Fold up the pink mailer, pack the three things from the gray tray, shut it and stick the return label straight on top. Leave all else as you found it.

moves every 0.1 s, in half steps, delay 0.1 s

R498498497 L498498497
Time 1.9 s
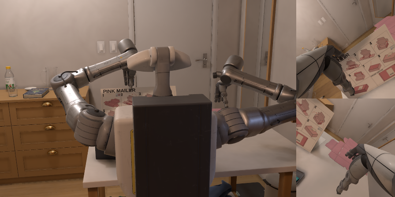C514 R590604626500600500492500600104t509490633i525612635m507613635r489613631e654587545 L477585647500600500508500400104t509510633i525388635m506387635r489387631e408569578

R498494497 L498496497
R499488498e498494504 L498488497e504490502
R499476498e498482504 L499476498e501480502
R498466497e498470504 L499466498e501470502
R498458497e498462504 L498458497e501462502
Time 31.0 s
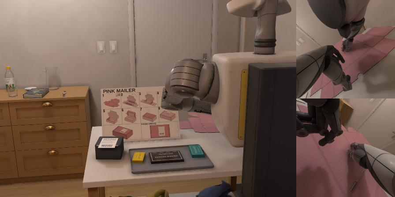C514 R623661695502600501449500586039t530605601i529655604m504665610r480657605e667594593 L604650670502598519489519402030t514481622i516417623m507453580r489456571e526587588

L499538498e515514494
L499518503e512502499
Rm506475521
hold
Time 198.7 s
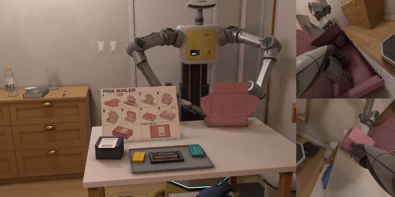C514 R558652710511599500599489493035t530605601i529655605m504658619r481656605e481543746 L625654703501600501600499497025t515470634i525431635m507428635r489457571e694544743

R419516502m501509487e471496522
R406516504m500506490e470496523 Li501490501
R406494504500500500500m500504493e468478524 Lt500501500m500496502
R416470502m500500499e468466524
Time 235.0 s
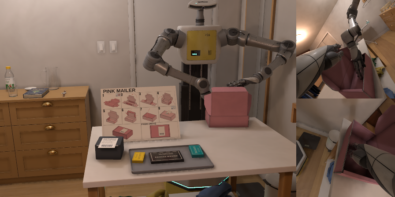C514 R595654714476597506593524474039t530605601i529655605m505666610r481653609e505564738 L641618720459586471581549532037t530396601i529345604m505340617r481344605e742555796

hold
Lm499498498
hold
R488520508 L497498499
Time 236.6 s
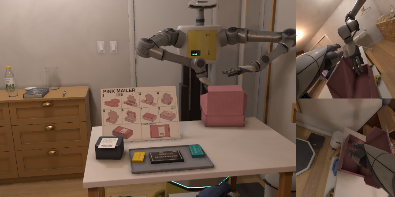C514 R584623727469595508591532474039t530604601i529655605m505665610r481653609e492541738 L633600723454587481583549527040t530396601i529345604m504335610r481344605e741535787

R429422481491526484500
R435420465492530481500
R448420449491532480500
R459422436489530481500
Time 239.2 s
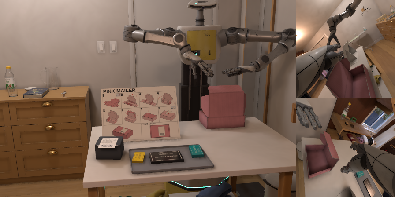C514 R569582692500600500575500434104t514522638i526647610m506652615r485650611e473521752 L633600723454587481583549527040t530396601i529345604m504335610r481344605e741535788

Rt495459480r503498497
Ri500499500r501499498 L499498503
hold
B500499501
Rt500499499 B501494507
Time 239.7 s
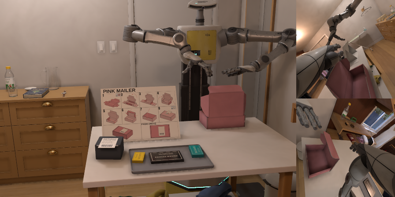C514 R569581692500600500575500434104t506461615i525642612m506643613r489643608e472521752 L633600723454587481583549527040t530396601i529345604m504335610r481344605e741535788

B504484519
B508471533
B511460545
B514450556
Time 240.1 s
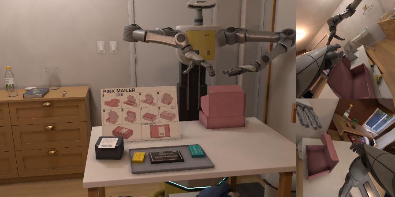C514 R572581688500600500579500439104t506461615i525642612m507643613r489643608e471521739 L634600724456587478580550533040t530396601i529345604m504335610r481344605e735535796

B517443565
B519438571
B519436574
B519435576
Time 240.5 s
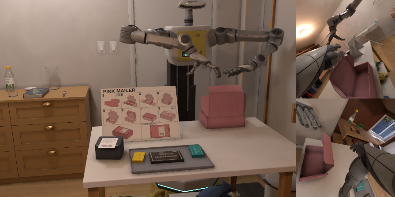C514 R579581677500600500589500455104t506461615i525642612m507643613r489643608e471521707 L633600723461587470573549547040t530396601i529345604m504335610r481344605e718535815

B519437573
B518441568
B515448559
B512457549
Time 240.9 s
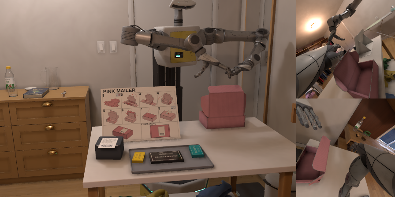C514 R588581668500600500596500472104t506461615i525642612m507643613r489643608e476521682 L633600724467587463563549560040t530396601i529345604m504335610r481344605e704535828

B509468537
B505480523
hold
hold
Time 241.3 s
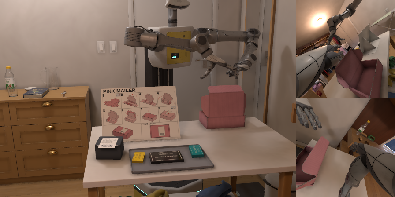C514 R595582663500600501599500483104t506461615i525642612m507643613r489643608e482521665 L633600723472587460556549567040t530396601i529345604m504335610r481344605e691535836

hold
hold
hold
hold
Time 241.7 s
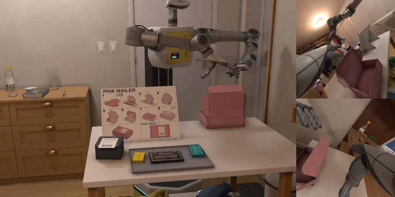C514 R595581664500600500599500483104t506461615i525642612m507643613r489643608e481521665 L634600724471587460556549566040t530396601i529345604m504335610r481344605e691535835

hold
hold
hold
hold
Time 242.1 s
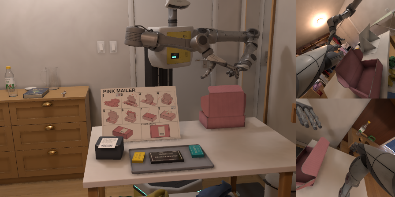C514 R595581663500600500598500483104t506461615i525642612m507643613r489643608e481521665 L633600724471587460556549566040t530396601i529345604m504335610r481344605e691535835

R496500498500502500500m500499500 L499500503500498500500
R489506484500510500500t500501500i500496504m500495504r500496504 L510502510500490500500
R479514466500520500500t501505503i500493507m500492507r500493507 L522504521503480501500
R469522448500528500500t501508507i500490509m500490509r500490509 L533508533503470501500
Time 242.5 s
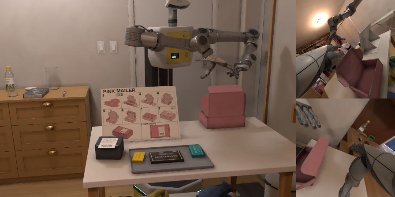C514 R594583661500600501598500478104t506462615i525640614m506640615r489641611e480522665 L635600725473587459553549569040t530396601i529345604m504335610r481344605e690539841

R463526436499534498500t501511510i500489510m500489510r500489509 L540510541504464499500
R461530429499538498500t501512508i500489509m500489509r500489509 L545512544504462499500
R460530428498540501500t501511505i500489508m500490508r500489508 L545512542504460499500
R462532427498540501500t501508503i500495504m500495504r500496504 L545512542503460501500
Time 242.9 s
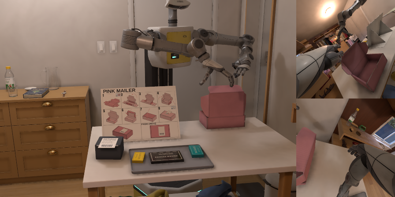C514 R588587649500600501591500458104t507473625i525629625m506628626r489629621e476526666 L643602732482588457537547580040t530396601i529345604m504335610r481344605e686548855

R462530427498540501500t500503502i500499500m500499500r500496503 L545512542503460501500
R456532426497538499500t499496499i500497501m500498500e491518501 L545512542504460499500
R452534426497538499500t499492497i500498502m500498501r500498501 L547512540504458499500
R444538425497538499500t500499498i500498502 L544512540504458499500
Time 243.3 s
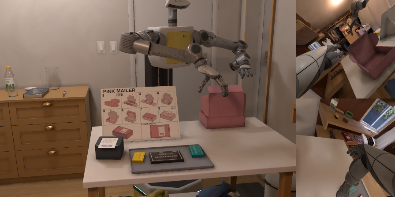C514 R579595632500600500573500432104t507477628i525622629m506623629r489622626e472531667 L654605741495590456509544589040t530396601i529345604m504335611r481344605e676561872

R435544426500538500500t500501499 L544514540504460499500
R427542429500534500500t501504500i500499500 L546512539504460499500
R422544432498528501500t500510503i500496501m500498500 L546512539504460499500e475530527
R417544438498524501500t500499499i500500499m500501500e477514509 L544512540506460498500e479528522
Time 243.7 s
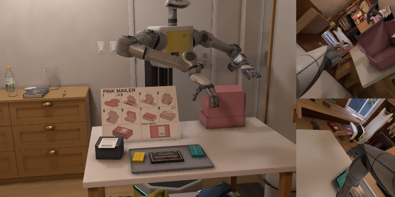C514 R567602618500600501556501417104t507479627i525621630m506621630r489622626e469534668 L663607749505591459486541590040t530396601i529345604m504335611r481344605e670567879

R413546441498524501500t500500499i500501500m500501500e477510509 L543510538506462498500
R414542442497522499500t500497499m500501500 L537508533504468499500
R413544443497522499500i500501500 L529508524503474501500
R415544444500522500500 L513504513502486499500
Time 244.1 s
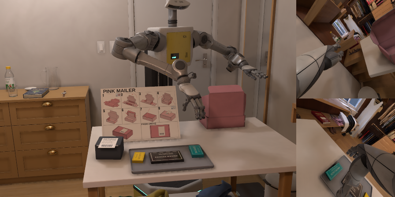C514 R548613604500600500539500408104t508481628i525621630m506622630r489622626e462538670 L674610757515593465461538584040t530396601i529345604m504335611r481344605e665572884

R414544442500522500500 L503500505
R417546443498522501500
R419548446498522501500e501526504
R431558453498520501500e513532498
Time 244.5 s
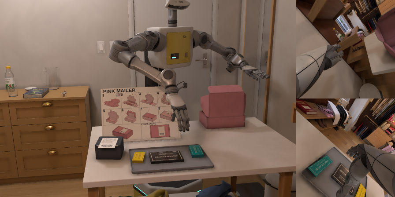C514 R531623591500600501524501403104t508481628i525621630m506622630r489622626e461543671 L675610758517593467458538583040t530396601i529345604m504335611r481344605e664573884

R443562459497518499500
R457562469497514499500
R470546477498510501500
R485526489498506501500
